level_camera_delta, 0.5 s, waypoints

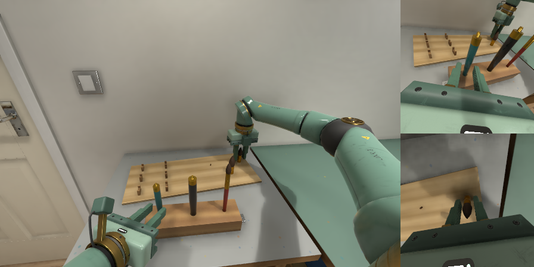R 165 398 568, -1 100 1, 98 0 22, 28. L -111 352 270, 31 35 88, 95 -1 -33, 27. Base. Head -38 27. Camera 1254, 0 46 89, 100 0 0

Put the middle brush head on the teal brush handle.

R500506500500500500500 L504500515500500500500 B500500500 E500500
